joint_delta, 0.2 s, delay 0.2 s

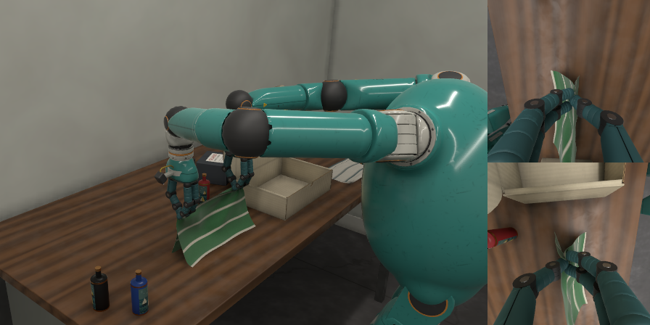R joints 101 -3 -66 46 -99 92 71, 462 178 127, -1 1 -100, -100 6 1, 0, tips 0 -9 145, 12 4 147, -12 0 146. L joints 83 83 -79 94 -82 79 25, 471 397 126, -2 0 -100, 100 -6 -2, 0, tips 0 10 147, 12 0 147, -12 -2 147. Torso joints 473. Base. Camera -263 1205 704, 52 -76 -38, -82 -58 3

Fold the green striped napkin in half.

R527507515498516523500501t500509496i500493497m500495497 L523510515501515538498500t500489495i500506497m500509496 B500500500
